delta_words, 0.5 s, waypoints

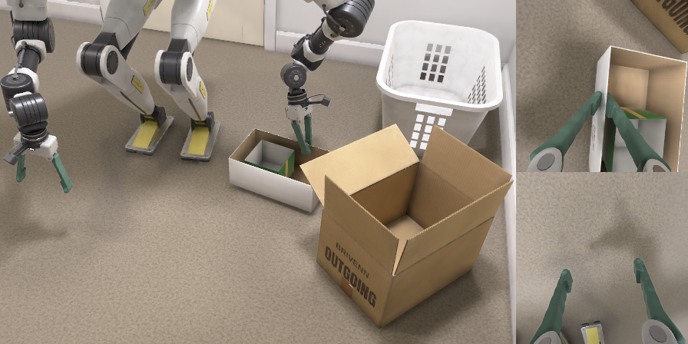R -599 983 1091, -12 99 2, -97 -12 19, 124. L 164 1071 1348, 21 92 -33, -52 -19 -84, 1. Camera 1176, 0 66 76, 100 0 0

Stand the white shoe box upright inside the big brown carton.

R right 0 L right 36 up 188 away 1 tipaway 7 cw 5 tipleft 6 close 1
